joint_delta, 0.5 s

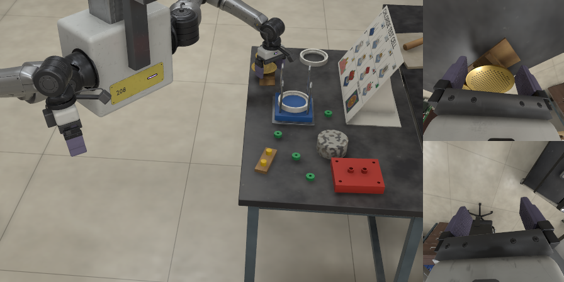R joints 5 108 22 127 -61 92 -26, 334 -382 1180, 13 6 -99, 92 -37 10, 94. L joints 93 134 -113 118 -102 72 -22, 92 628 845, 0 0 -100, -15 -99 0, 93. Torso joints 290. Base. Camera 1418 -962 2088, -57 55 -61, 69 72 0

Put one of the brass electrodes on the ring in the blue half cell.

R499498499502498498501500 L499475620556562579573493 T502 B500500500
